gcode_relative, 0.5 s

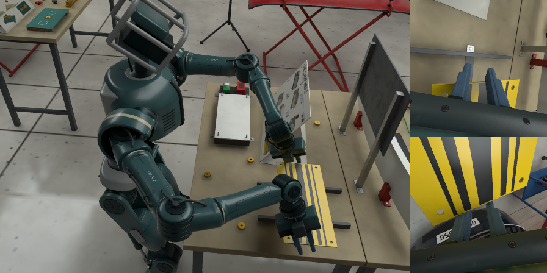R 590 -356 175, 42 -21 -88, 91 17 39, 25. L 560 -6 172, 37 33 -86, 92 -4 38, 24. Base. Camera 383 -989 1092, -11 75 -66, 99 17 3

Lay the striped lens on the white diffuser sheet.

T1 G91 G1 X-77.7 Y-9.9 Z23.1 A0.0 B0.0 C0.0 S24.3
T2 G91 G1 X-76.5 Y-8.1 Z21.6 A0.0 B0.0 C0.0 S23.7
